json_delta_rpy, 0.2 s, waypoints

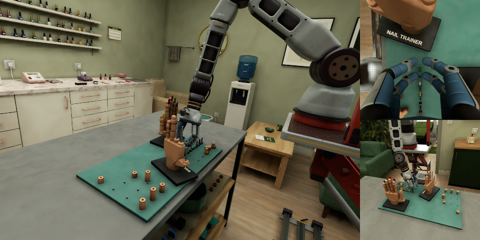R 633 198 78, -1 34 -94, 100 1 0, 9, tips 18 -12 147, 18 13 147, -18 12 147, -18 -12 147. Camera 269 859 412, 49 -82 -30, -84 -53 9

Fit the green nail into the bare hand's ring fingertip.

{"arm": {"position": {"x": 0.5, "y": 1.4, "z": -15.0}, "rotation": {"roll": 0.0, "pitch": 0.0, "yaw": -0.5}, "grip": 0.05, "thumb": {"thumb_x": 0.0, "thumb_y": 2.0, "thumb_z": 0.0}, "index": {"index_x": 0.0, "index_y": -2.0, "index_z": 0.0}, "middle": {"middle_x": 0.0, "middle_y": -2.0, "middle_z": 0.0}, "ring": {"ring_x": 0.0, "ring_y": 2.0, "ring_z": 0.0}}}
